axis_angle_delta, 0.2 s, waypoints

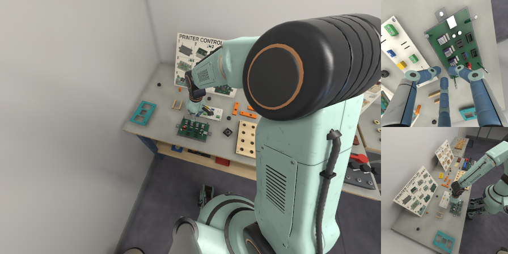R 391 308 83, 0 1 -100, -55 84 1, 17, tips 0 -17 147, 15 8 146, -15 8 146. Base. Camera 32 227 669, 44 13 -89, 28 -96 0

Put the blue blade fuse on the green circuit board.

position: 1.8 -1.5 0.0; rotation: 0.00 0.00 -1.00 24.0; gripper: 1.8; thumb: 0.0 0.0 0.0; index: -0.1 0.0 0.0; middle: 0.0 0.0 0.1
base: 0.0 0.0 0.0
